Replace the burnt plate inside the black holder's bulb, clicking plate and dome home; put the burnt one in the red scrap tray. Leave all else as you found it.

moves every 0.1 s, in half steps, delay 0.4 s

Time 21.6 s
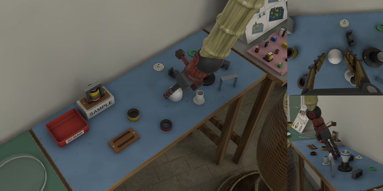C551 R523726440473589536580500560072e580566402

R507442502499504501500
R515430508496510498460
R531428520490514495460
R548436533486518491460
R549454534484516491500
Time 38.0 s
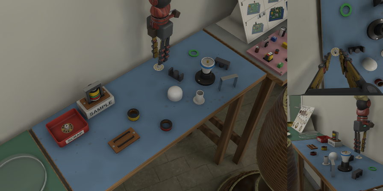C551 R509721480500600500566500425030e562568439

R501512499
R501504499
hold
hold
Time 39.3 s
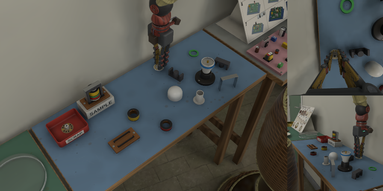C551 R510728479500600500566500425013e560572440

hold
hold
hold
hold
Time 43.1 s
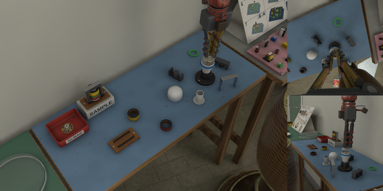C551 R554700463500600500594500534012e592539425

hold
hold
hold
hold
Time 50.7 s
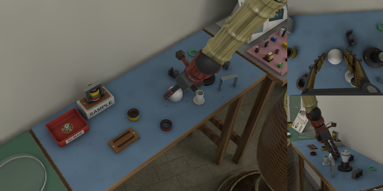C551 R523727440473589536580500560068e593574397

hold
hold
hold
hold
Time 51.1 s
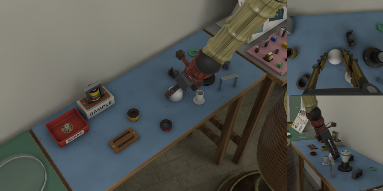C551 R523727440473589536580500560055e593574397

hold
R503478500
R506458500500502500500
R512432505500508500500
R522416513499514499500
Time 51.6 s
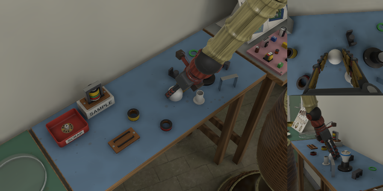C551 R523727440473589536580500560054e593574397

R541410528499516499500
R561418542499518499500
R576432550501520499500
R582442553501520499500
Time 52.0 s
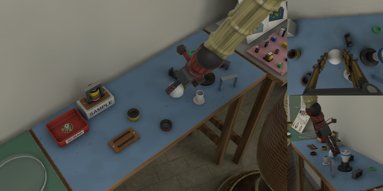C551 R524717441473589537582501557054e596563397

R579458550501518499500
R572468548501516499500
R561482542500512497500
R549492534500510497500
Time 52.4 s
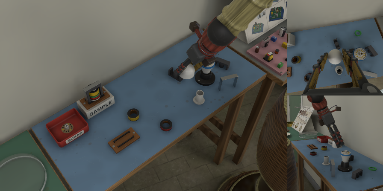C551 R537701450479589540589501546054e606550397

R534508523501508499500
R522518513503506500500
R511520503
R504516502500502500500
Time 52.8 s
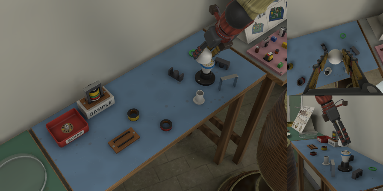C551 R551695460483590541593501537054e611545398

R503508500
hold
hold
hold
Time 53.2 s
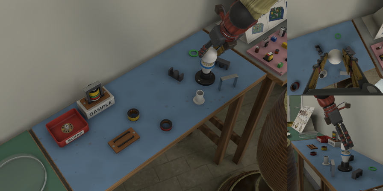C551 R554699462485589543594500534054e611549399

hold
hold
R500504500
R499510499
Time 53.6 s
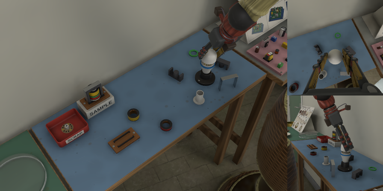C551 R554700462485589542594500534054e611550399

R499512499
R501508499
R503506500
R504506499
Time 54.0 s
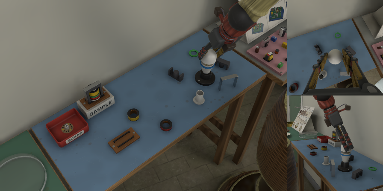C551 R554702462485589542594500534054e610551399

hold
hold
hold
R503504500
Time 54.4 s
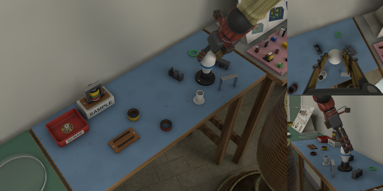C551 R554704462485589542594500534054e610553400

R503508500
R503510500
R503516500
R503518500
R501520501
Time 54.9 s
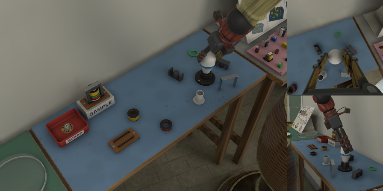C551 R554704462485589542594500534054e610553400

hold
R501518501
R501512501
R501508501
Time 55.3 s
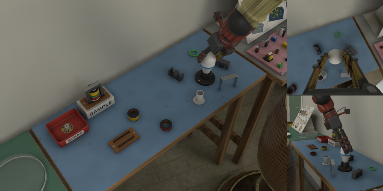C551 R554705462485589543594500534055e609554400

R501506501
hold
hold
R503496500
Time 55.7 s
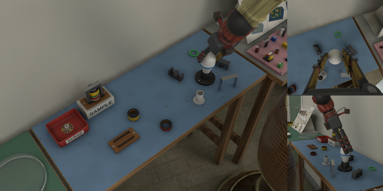C551 R554705462485589543594500533054e610554400

hold
hold
hold
R504496499
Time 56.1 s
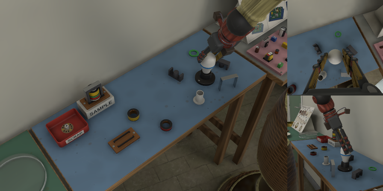C551 R554705462485589542594500534054e610553400

hold
hold
hold
hold
hold
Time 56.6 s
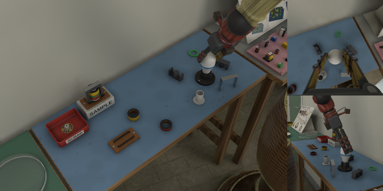C551 R554705462485589542594500534054e610553400

hold
hold
R503496500500500500520
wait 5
R501498499500500500526
R503488495
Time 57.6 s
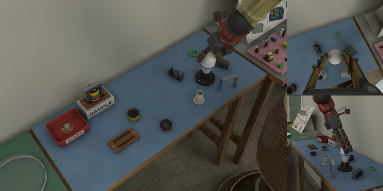C551 R554704462485589542594500534062e610553400

R505476490
R509454484
R513436475
R515428465
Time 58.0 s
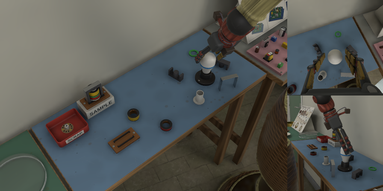C551 R554704462485589542594500533081e610553399

R519430459
R518442460
R515454465
R511468474
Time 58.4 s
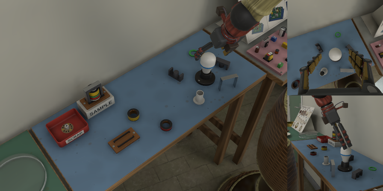C551 R555694457485589543594500534100e616543394

R508478482
R506488492
hold
hold
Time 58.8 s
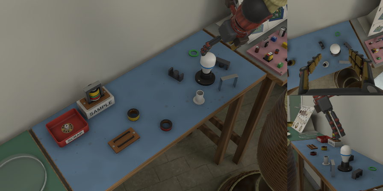C551 R558683449485589543594500534100e623535388

hold
hold
hold
hold
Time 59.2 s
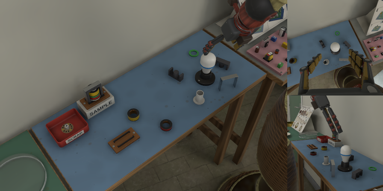C551 R559681448485589542594500534100e624534388

hold
hold
hold
hold
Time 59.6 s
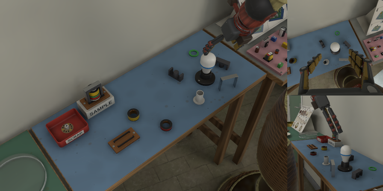C551 R559681448485589542594499534100e624534388

hold
hold
hold
hold
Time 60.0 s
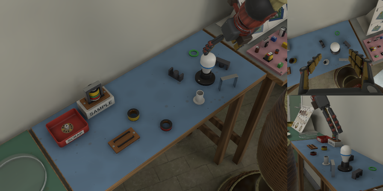C551 R559681448485589542594499534100e624534388

done
